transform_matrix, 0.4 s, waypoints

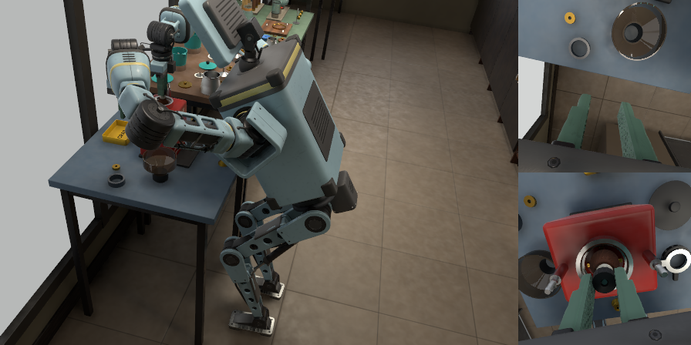R 444 -3 1022, 0 0 -100, 6 -100 0, 24. L 445 251 1055, 0 1 -100, -100 0 0, 32. Base. Camera -181 1443 1837, 14 -79 -59, -97 -23 9
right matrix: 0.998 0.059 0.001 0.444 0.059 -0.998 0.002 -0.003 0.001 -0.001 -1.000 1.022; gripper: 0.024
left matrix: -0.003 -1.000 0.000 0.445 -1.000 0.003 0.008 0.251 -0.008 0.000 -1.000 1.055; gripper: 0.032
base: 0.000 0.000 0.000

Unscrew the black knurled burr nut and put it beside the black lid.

right matrix: 0.518 0.855 0.005 0.444 0.855 -0.518 0.011 -0.004 0.012 -0.002 -1.000 1.023; gripper: 0.000
